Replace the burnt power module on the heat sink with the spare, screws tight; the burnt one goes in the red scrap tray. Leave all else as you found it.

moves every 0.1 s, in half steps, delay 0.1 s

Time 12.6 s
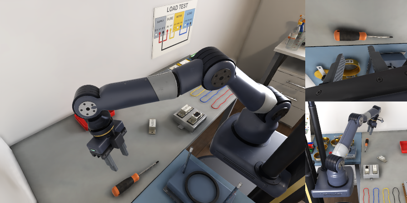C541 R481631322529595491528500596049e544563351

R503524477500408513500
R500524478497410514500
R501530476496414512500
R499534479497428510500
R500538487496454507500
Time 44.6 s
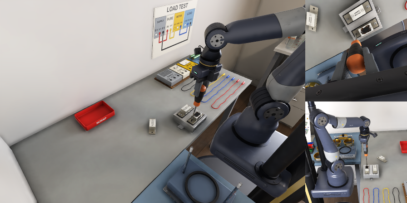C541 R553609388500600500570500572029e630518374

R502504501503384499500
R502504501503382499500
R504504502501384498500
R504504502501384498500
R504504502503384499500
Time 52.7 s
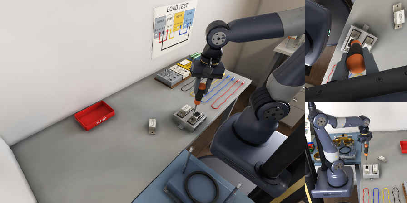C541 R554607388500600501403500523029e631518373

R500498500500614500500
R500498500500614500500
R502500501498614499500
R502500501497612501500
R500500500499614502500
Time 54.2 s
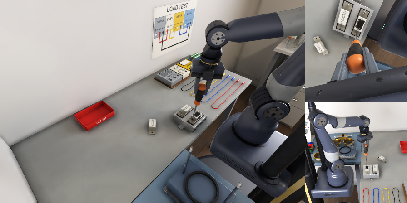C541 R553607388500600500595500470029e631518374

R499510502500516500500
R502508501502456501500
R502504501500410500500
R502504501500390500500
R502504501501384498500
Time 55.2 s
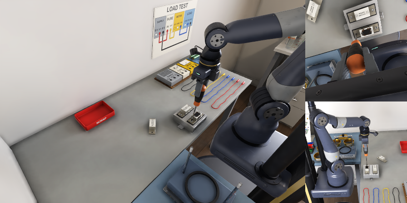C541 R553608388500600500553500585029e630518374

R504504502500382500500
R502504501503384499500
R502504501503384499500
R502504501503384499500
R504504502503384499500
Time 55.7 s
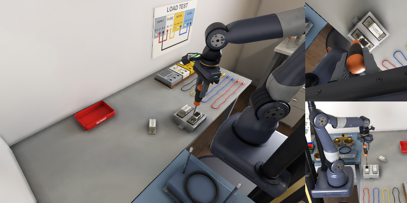C541 R553608388499600500451499587029e630518374

R502504501501382498500
R501504503501386498500
R502504501503386499500
R504504502502384501500
R501504503502382501500
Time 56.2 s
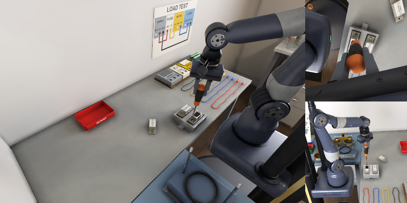C541 R553608388499600500400499498029e631518374

R501504503503386499500
R501504503503384499500
R502504501502392501500
R502504501500432500500
R502504501500472500500
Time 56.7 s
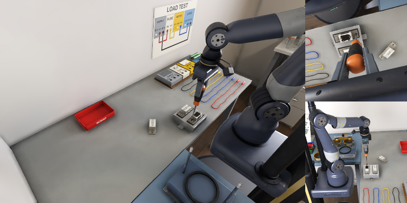C541 R553608388499600500447499415029e631518373

hold
hold
R502496501
R502490501500508500500
R501490503500548500500
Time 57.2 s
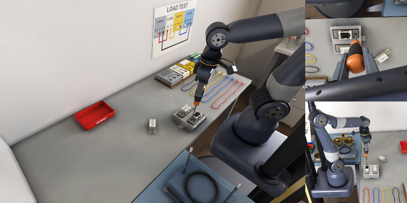C541 R553608388499600500450499413029e631518373

R499494502500590500500
R500498500498610499500
R502500501498612499500
R502500501500614500500
R502498501500614500500
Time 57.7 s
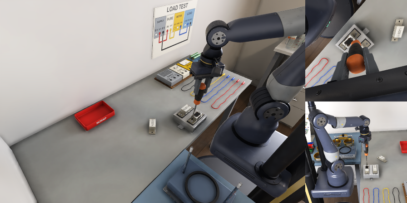C541 R553607388499600501400499492029e631518373

R500498500498612499500
R500500500498614499500
R502500501500614500500
R502498501500614500500
R500498500500616500500
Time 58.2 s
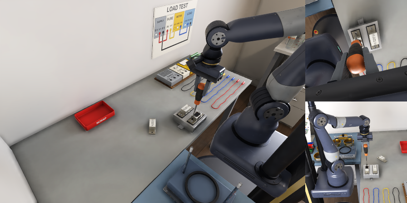C541 R554607388500600501445499584029e631518374

R500500500498612499500
R500500500497614501500
R502500501499616502500
R502500501500614500500
R500498500500614500500
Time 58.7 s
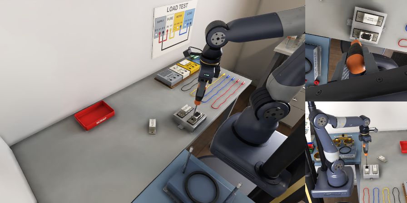C541 R554607388500600500546499589029e631518374

R500498500498616499500
R502500501497612501500
R499500502500612500500
R499498502500616500500
R500498500500612500500
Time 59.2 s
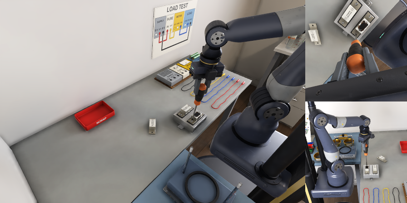C541 R553607388500600500600500501029e630518374

R502500501500606500500
R502508501500566500500
R502512501499516502500
R502508501500458500500
R502504501500412500500
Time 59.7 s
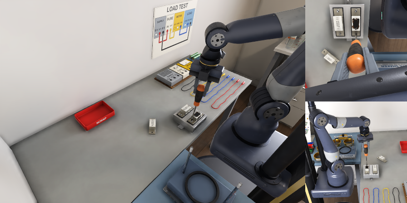C541 R553608388500600500594500465029e630518374

R502504501500392500500
R502504501501388498500
R502504501501386498500
R502504501501386498500
R502504501501388498500
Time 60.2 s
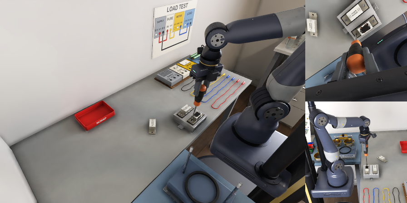C541 R553608388500600500578500563029e630518374

R502504501501388498500
R502504501501386498500
R504504502501386498500
R504504502501388498500
R504504502501388498500
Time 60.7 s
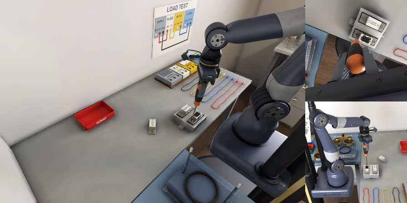C541 R553608388500600500485500599029e630518374

R502504501501388498500
R502504501503388499500
R502504501503386499500
R504504502501386498500
R501504503501384498500
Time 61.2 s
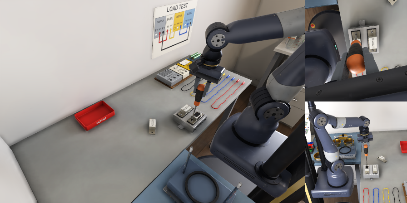C541 R553608388499600500407499538029e631518374

R501504503502386501500
R502504501502386501500
R502504501502388501500
R501504503503388499500
R501504503501396498500
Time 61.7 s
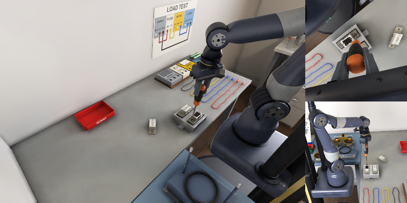C541 R553608388499600500421499438029e631518374

R501504503500434500500
R502504501500474500500
hold
hold
R502482501500504500500
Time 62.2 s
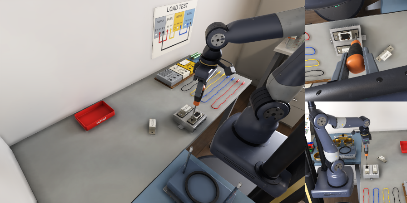C541 R553608388499600500443499418029e631518374

R504464502500514500500
R504464505500544500500
R507478508500576500500
R508490511500592500500
R509496509498598499500
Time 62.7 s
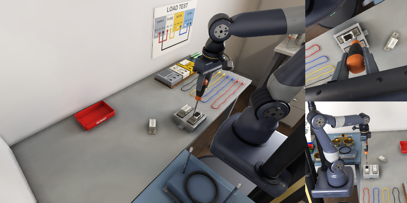C541 R555602389499600500411499455029e634519373

R509498509498604499500
R508500511500604500500
R510500512500604500500
R509498509500602500500
R509498509500606500500
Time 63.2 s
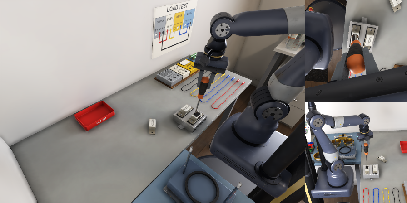C541 R557602392500600501413499549029e635519372

R509500509498604499500
R511500510498602499500
R511500510500604500500
R509500509500602500500
R509500509500602500500
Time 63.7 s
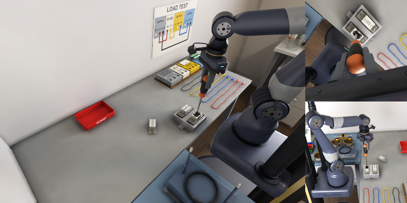C541 R559602394500600501492499600029e636519370

R509498509500604500500
R509498509500604500500
R511500510497604501500
R511500510499604502500
R508498511500602500500
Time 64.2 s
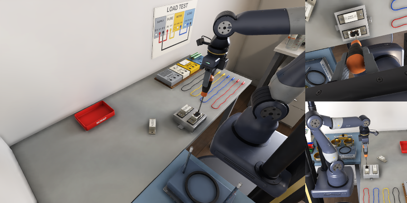C541 R562602396500600500578500563029e638520369

R508498511500602500500
R509500509498604499500
R509500509500604500500
R508500511500604500500
R509498509499604502500
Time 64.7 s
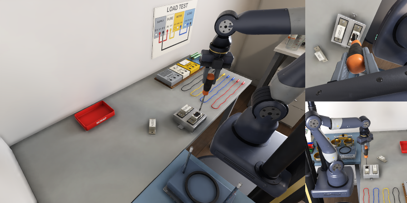C541 R564602399500600500596500470029e638520367

R509498509499604502500
R509500509500604500500
R509500509498604499500
R509500509500604500500
R508500511500598500500
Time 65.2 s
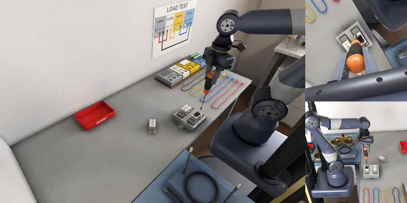C541 R566602401499600500529500404029e639520366

R509504509500588500500
R506518505500560500500
R503528504500532500500
R501520503500512500500
hold
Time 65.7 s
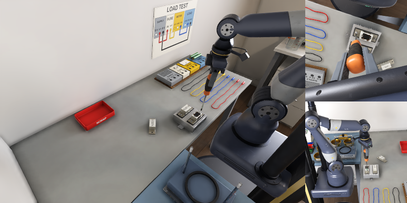C541 R567606402499600500482500402029e638520366

hold
hold
R499508497
R500516496498500499500
R501518498
R500514500500492500500
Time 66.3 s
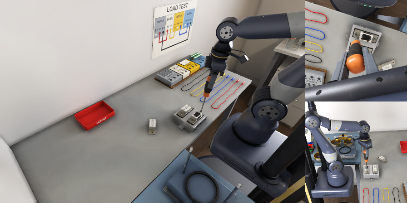C541 R567609402500600499482499402029e637520366

R500508500500452500500
R500506500500408500500
R500506500500388500500
R500508500500384500500
R500508500500382500500
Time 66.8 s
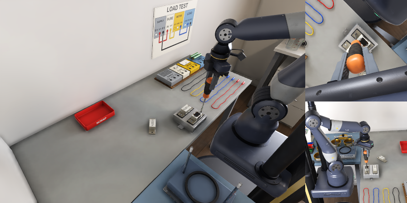C541 R567609402500600500547500412029e637520367

R502504501500382500500
R502504501500382500500
R502504501500382500500
R500504500500384500500
R500504500500382500500
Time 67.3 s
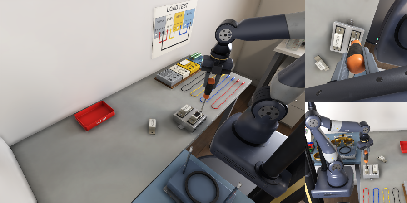C541 R567609402500600500600500501029e637520367

R500504500500384500500
R500504500500382500500
R502504501500382500500
R502504501500380500500
R502504501502380501500
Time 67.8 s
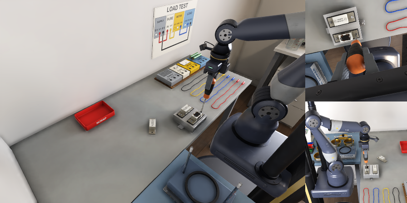C541 R567609402500600500545500589029e637520366

R500504500502384501500
R500504500500382500500
R499504502500382500500
R500504500500384500500
R500504500502382501500
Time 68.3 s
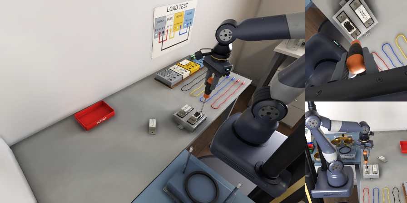C541 R567609402500600501441500581029e637520366

R500504500502384501500
R499504502500382500500
R499504502500380500500
R500504500499382502500
R500504500499382502500
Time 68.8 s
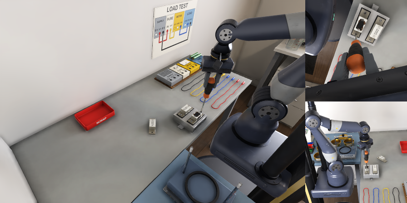C541 R567609402500600500401500485029e637520366

R500504500499390502500
R500504500499432502500
hold
hold
hold
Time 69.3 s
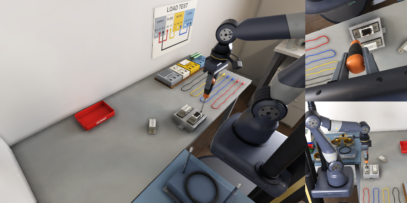C541 R567609402499600500429500429029e637520366

R500496500
R500490500500506500500
R500490500500546500500
R500494500499590502500
R500498500497612501500
R502500501498614499500
